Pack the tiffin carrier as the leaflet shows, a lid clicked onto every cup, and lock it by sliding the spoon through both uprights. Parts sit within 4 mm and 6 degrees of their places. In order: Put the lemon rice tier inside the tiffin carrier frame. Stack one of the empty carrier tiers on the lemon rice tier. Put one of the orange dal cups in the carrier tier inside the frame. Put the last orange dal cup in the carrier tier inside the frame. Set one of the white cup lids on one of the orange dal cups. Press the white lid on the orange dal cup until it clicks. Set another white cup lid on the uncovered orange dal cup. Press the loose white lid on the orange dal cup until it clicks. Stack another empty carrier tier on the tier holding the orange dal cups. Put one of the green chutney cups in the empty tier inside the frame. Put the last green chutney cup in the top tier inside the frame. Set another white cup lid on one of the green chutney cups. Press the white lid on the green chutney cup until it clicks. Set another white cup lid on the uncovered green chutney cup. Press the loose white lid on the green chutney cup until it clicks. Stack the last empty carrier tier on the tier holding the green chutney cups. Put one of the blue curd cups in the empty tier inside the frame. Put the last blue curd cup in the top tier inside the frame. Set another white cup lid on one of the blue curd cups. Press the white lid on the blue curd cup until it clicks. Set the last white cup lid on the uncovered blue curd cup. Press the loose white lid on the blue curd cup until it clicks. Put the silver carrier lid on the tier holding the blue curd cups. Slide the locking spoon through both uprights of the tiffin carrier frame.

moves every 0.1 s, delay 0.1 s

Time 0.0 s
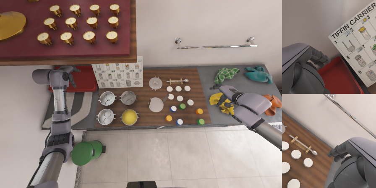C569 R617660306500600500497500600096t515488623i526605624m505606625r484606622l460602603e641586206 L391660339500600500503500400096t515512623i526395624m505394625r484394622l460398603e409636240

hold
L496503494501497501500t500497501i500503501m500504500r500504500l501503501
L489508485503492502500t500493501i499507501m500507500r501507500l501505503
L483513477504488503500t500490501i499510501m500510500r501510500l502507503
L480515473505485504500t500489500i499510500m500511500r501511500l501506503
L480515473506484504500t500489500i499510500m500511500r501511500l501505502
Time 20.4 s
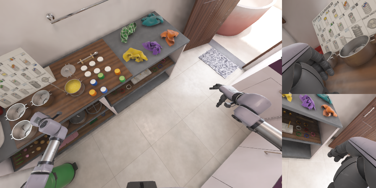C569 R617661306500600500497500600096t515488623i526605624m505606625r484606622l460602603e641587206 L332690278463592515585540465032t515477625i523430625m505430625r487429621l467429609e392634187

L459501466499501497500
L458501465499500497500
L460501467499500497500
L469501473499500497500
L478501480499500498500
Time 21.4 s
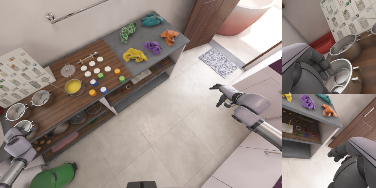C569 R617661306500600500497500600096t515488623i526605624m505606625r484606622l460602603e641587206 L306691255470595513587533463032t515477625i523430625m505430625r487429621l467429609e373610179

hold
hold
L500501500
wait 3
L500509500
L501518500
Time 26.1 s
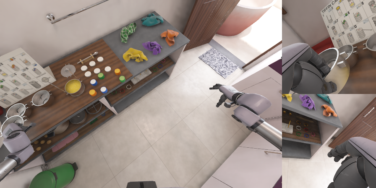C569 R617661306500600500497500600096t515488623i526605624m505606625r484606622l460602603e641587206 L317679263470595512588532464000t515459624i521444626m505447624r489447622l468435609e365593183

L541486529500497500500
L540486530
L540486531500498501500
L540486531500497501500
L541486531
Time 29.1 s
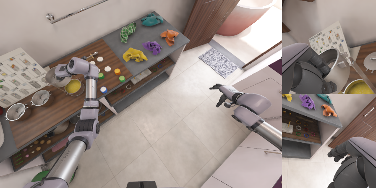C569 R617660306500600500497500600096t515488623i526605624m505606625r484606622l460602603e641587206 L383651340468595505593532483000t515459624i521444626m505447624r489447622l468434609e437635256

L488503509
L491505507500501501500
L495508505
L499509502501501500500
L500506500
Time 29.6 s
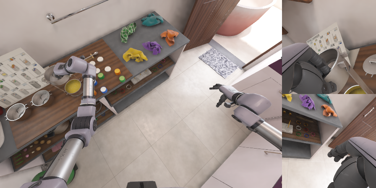C569 R617661306500600500497500600096t515488623i526605624m505606625r484606622l460602603e641587206 L378654344467594505593533482000t515459624i521444626m505447625r489447622l468434609e434632259

hold
hold
hold
L500503500
L499507500499500500500
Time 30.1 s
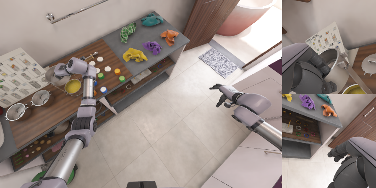C569 R617661306500600500497500600096t515488623i526605624m505606625r484606622l460602603e641587206 L378655344468594506593533482000t515459624i521444626m505447625r489447622l468434609e434633258

L500511500
L500514500
L500522499
L500529499
L500533499
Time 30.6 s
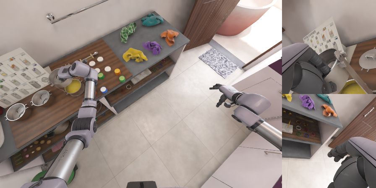C569 R617660306500600500497500600096t515488623i526605624m505606625r484606622l460602603e641587206 L378664344468595505593532481000t515459624i521444626m505447625r489447622l468434609e434634257

L500534500t503472487m500503499r501507496l500501500
L500534500
L500533500
L500530500
L500524500
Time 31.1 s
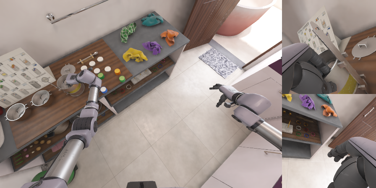C569 R617660306500600500497500600096t515488623i526605624m505606625r484606622l460602603e641587206 L378683344468595505593532481000t515459624i521444626m505447625r489447621l468434609e434633257

L500517500
L500511500
L500505500
hold
hold
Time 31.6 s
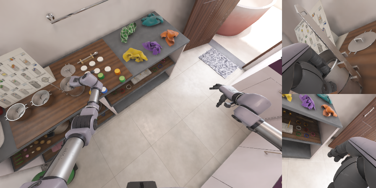C569 R617661306500600500497500600096t515488623i526605624m505606625r484606622l460602603e641587206 L378690344468595506593533481000t515459624i521444626m505447625r489447621l468434609e434632260

hold
Rm500493500r500499500
Rm500467494r502480500l502492504
Rm500444473r504448487l508464505
Ri500499500m500448456r505437457l512440485
Rm500471460r503457447l511446458
Rm500491477r501484461l505472454
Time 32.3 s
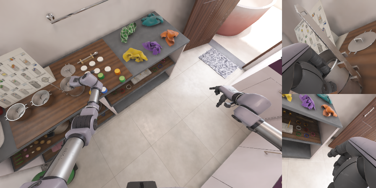C569 R617661306500600500497500600075t515488623i526605625m505552601r488555608l468565608e641587206 L378690344468595505593532481000t515459624i521444626m505447625r489447621l468434609e434632260

Rm500497492r500499483l501494472
Rm500500494r500500494l500501490
R499501499500499500500t500501500i499494501m500500496l500501496 L500500500t501479491i499515494m500503499r500505498
R492505496500493500500t500505501i499491501 Lt500493498i500505499m500501500r500502499
R485510493500487500500t500508501i499489501 Lt500501500i500499500m500499500r500499500l500499500
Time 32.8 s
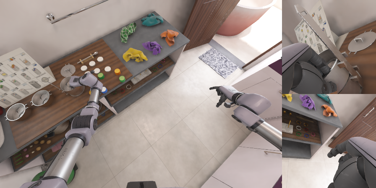C569 R617661305500600500496500600070t515488623i526603625m505544575r489540566l473537561e641587206 L378690344468595505593533481000t515459624i521444626m505447625r489447621l468434609e434632260

R480514491500484500500t500510501i499489500
R478514490500482500500t500511500i499489500 Lm500499500r500499500l500498500
R479514490500482500500t500511500i500495500 Lt500500499i500499500m500499500r500499500
R480514490500482500500t500505500i500496500 L500498501t500502500i500497500m500497500r500497500l499497500
R479514490500482500500t500505500 L500487500t500507500i501494499m500493500r499493500l499494500
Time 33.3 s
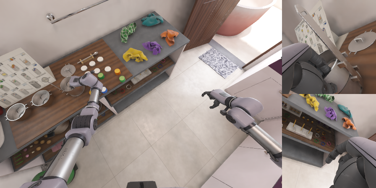C569 R607668301500600500467500594047t515503624i524586626m505543574r489540566l473538560e636602201 L378690344468595505593533481003t516461624i521441626m505446625r489445622l468433609e434632260

R479514489500481500500t500504500i500495500l500500499 L502475500t499512500i501492499m500490500r499492500l498491500
R479514489500482500500t500512500i499489500m500500497r500501498l500500498 L509471496t500512500i501491500m500488500r499492500l498490500
R480514490499482500500t500502500i500501500m500501500r500501500l500499500 L519472492t500510500i501493500m500490500r499491500l498492500
R480514490499482500500i501503500m500500501l500500501 L531480485t500505500r499493500
R479514490500482500500r500500501l500500501 L538487480l500499500
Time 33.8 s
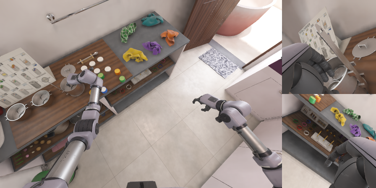C569 R595676295500600500437500577033t515513624i523578626m505543573r489540565l473538559e628615199 L382678342468594506593533481028t515474624i522431626m505432625r488434622l465421609e437636254

R479514489500482500500 L533493479499502500500r500498500l500501500
R480514490500482500500 L522496482499506500500l500502500
R479514490500482500500 L513497485499512499500l501503500
R479514490500482500500 L509498485499516498500
R479514489499482500500 L507498485499518498500l501503500
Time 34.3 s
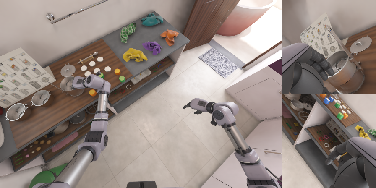C569 R583683289500600500414500551040t515509624i524584626m505543575r489541566l473538560e617629199 L397674332469595508591532472032t515477624i523429625m505430625r487430622l465421609e445645241

R479514490499482500500 L505498485499518498500l501503500
R481512492500484500500 L504498485500518499500
R484510492500486500500 L504498484500518499500l501503500
R491506495500492500500 L505498483499518498500
L505498483499518498500l501503500
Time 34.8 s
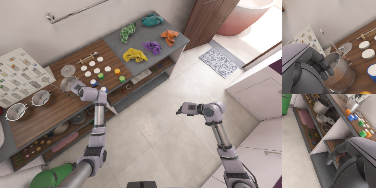C569 R573690284500600500402500521040t515509624i524584626m505543575r489541566l473538560e602641202 L400672324476596516576529442032t515477624i523429625m505430625r487430622l466426609e443652223

L504499484499517498500
L503499486499515498500
L502498492499510499500
hold
hold
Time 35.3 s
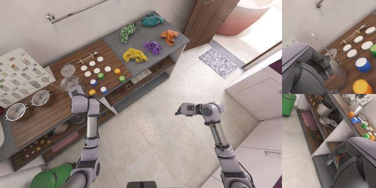C569 R572691284500600500402500519040t515509624i524584626m505543575r489541566l473538560e601642202 L402671316484597520557526422032t515477624i523429625m505430625r487430622l467429609e437653210

R500500500
L499500499
B502501505
B505503513
B509505522
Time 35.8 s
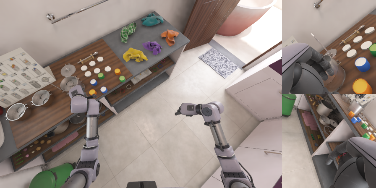C569 R572691283500600500402500519040t515509624i524584626m505543575r489541566l473538560e601642202 L403672316484597520557526422032t515477624i523429625m505430625r487430622l467429609e436653210

B512506530
B515508539
B518509548
B521511554
B524513561
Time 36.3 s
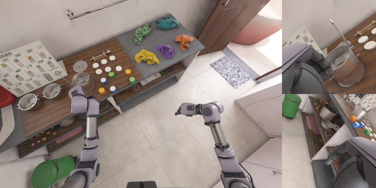C569 R572691284500600500402500519040t515509624i524584626m505543575r489541566l473538560e601642202 L403671316484597520557526422032t515477624i523429625m505430625r487430622l467429609e436653210

B525514566
L500500500500500500500 B527515571
B528516575
B529517578
B531518581
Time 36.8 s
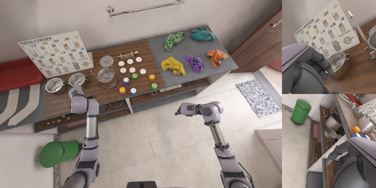C569 R572691284500600500402500519040t515509624i524584626m505543575r489541566l473538560e601642202 L403671316484597520557526422032t515477624i523429625m505430625r487430622l467429609e436653210

B531517580
B530517580
B530517581
B529517578
B528516574
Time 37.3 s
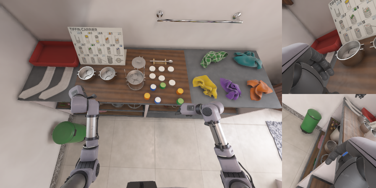C569 R572691284500600500402500519040t515509624i524584626m505543575r489541566l473538560e601642202 L403671316484597520557526422032t515477624i523429625m505430625r487430622l467429609e436653210

B527515569
B524513563
B522512558
B519510550
B517509543
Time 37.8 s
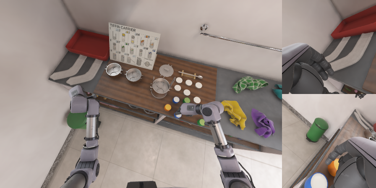C569 R572691284500600500402500519040t515509624i524584626m505543575r489541566l473538560e601642202 L403671316484597520557526422032t515477624i523429625m505430625r487430622l467429609e436653210

B514507536
B510505527
B507503519
B504502509
hold
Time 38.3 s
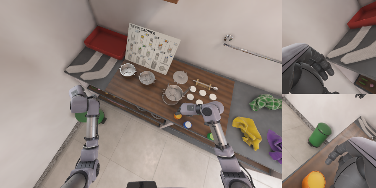C569 R572691284500600500402500519040t515509624i524584626m505543575r489541566l473538560e601642202 L403671316484597520557526422032t515477624i523429625m505430625r487430622l467429609e436653210

hold
hold
hold
hold
R498509500
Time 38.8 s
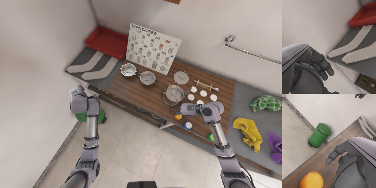C569 R572691284500600500402500520040t515509624i524584626m505543575r489541566l473538560e601642202 L403671316484597520557526422032t515477624i523429625m505430625r487430622l467429609e437653210

R497518500
R496521500
R498520501500499500500
R500518501
R500515500500500500500
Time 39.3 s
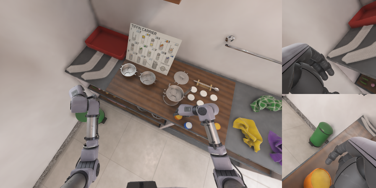C569 R571700284500600500402500519040t515509624i524584626m505543575r489541566l473538560e595645202 L403671316484597520557526422032t515477624i523429625m505430625r487430622l467429609e437653210

R500509499
hold
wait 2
Rt500505500i500496500
Rt500506500i500495500
hold
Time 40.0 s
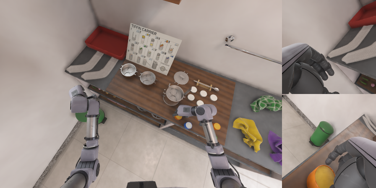C569 R571704284500600500402500519039t515509624i524583626m505543575r489541566l473538560e592646203 L403671316484597520557526422032t515477624i523429625m505430625r487430622l467429609e437653210

Rt500503500i500495500
Rt500502500i500495500
Rt500502500i500495500
Rt500503500i500495500
Rt500501500i500498500
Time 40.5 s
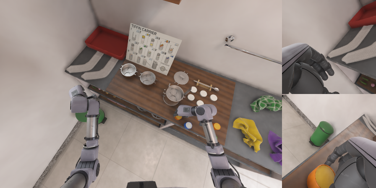C569 R571704284500600500402500519029t515515624i523575626m505543575r489541566l473538560e592646203 L403671316484597520557526422032t515477624i523429625m505430625r487430622l467429609e437653210

Rt500505499i499495499m500500498r500500499l500500498
Rt500507499i499494499m500500497r500500497
R500493500t500509499i499492499m500500497l500500497
R500481500m500500497r500500497
R499468502t501508500m500500497r500500497l500500498
R496458504t502507500m500500497l500500498
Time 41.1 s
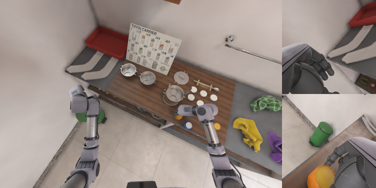C569 R571700284500600500402500519028t514516624i523574626m505543571r489541563l473538557e594645202 L403671316484597520557526422032t515477624i523429625m505430625r487430622l467429609e437653210

R490454508m500500497r500500497l500500498
R484456512
R480457515m500500497r500501497l500501498
R479458517
R482462523
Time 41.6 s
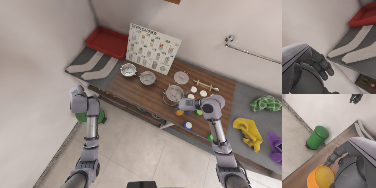C569 R564676289500600500402500519028t515516625i523574626m505543567r488541559l473538554e597644209 L403671316484597520557526422032t515477624i523429625m505430625r487430622l467429609e437653210

R489469532t501508499m500501498r500501499l500501499
R496476541
R503483546
R508489547
R510492548
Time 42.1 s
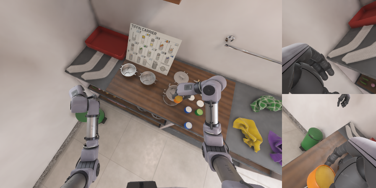C569 R560661307500600500402500519028t515516624i523574626m505544564r488542557l472539552e586644232 L403671316484597520557526422032t515477624i523429625m505430625r487430622l467429609e437653210

R509496546
R507504542
R504517530
R501531514
R500536503
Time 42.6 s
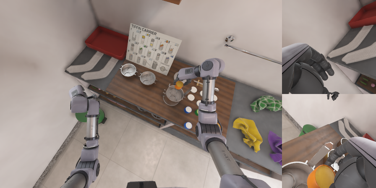C569 R564662330499600499402500519028t515516624i523574626m505544564r488542557l472539552e579637253 L403671316484597520557526422032t515477624i523429625m505430625r487430622l467429609e437653210

R499531499
R499521499
R500509500
hold
hold
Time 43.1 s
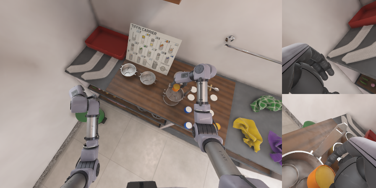C569 R563675331500600500402500519028t515516624i523574626m505544564r488542557l472539552e576638251 L403671316484597520557526422032t515477624i523429625m505430625r487430622l467429609e437653210

hold
R501509499
R502518499
R501524499
R500525500
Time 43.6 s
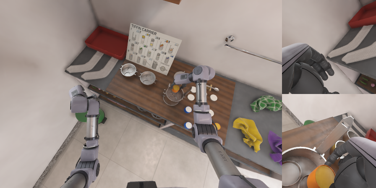C569 R564680330500600500402500519028t515516624i523574626m505544564r488542557l472539552e576639251 L403671316484597520557526422032t515477624i523429625m505430625r487430622l467429609e437653210

R500519500
R501513500
R500509501
R500507501
R500504500
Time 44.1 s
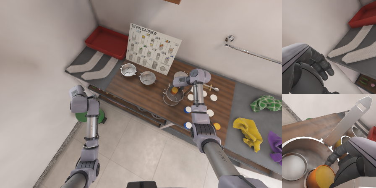C569 R564689331500600500402500519028t515516624i523574626m505544564r488542557l472539552e574639251 L403671316484597520557526422032t515477624i523429625m505430625r487430622l467429609e437653210

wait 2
Rt502505500i500494499
Rt501502500i500498500
Rt500499500i500501500
hold
Rt500499500i500501500
Rt500499500i500501500
Rt500497500i500503500
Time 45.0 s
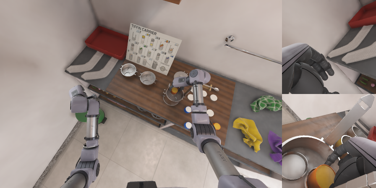C569 R564690330500600500402500519031t515514625i523576626m505544564r488542557l472539552e574639251 L403671316484597520557526422032t515477624i523429625m505430625r487430622l467429609e437653210

Rt500495500i501506500m500499503r500499503l500499502
Rt500496500m500500506r500499505l500499504
Rt500498500i500503500m500500506r500499505l500499505
Rm500500506r500499505l500499504
Rm500499504r500499504l500499503
R500498500m500500503r500499503
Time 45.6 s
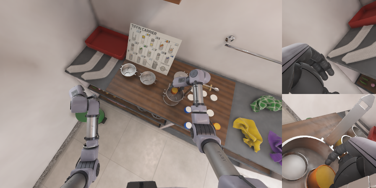C569 R564690330500600500402500519037t515511625i524582626m505544571r489541563l473538557e574639251 L403671316484597520557526422032t515477624i523429625m505430625r487430622l467429609e437653210

R500486500m500500502
R500472500t500501500r500500501l500500501
R501461501
R501456501
R501450500
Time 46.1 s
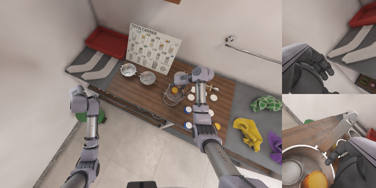C569 R564679330500600500402500519037t515511625i524582626m505544574r489540566l473537559e576639251 L403671316484597520557526422032t515477624i523429625m505430625r487430622l467429609e437653210

R501452496
R498466480
R494484462
R491500450
R491508447
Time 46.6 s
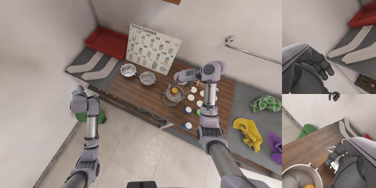C569 R563658322500600501402500519036t515511625i524582626m505543574r489540566l473537560e582640246 L403671316484597520557526422032t515477624i523429625m505430625r487430622l467429609e436653210

R493511448
R498512448499499501500
R514515455500495501500
R531517464502492501500
R542518473503490501500
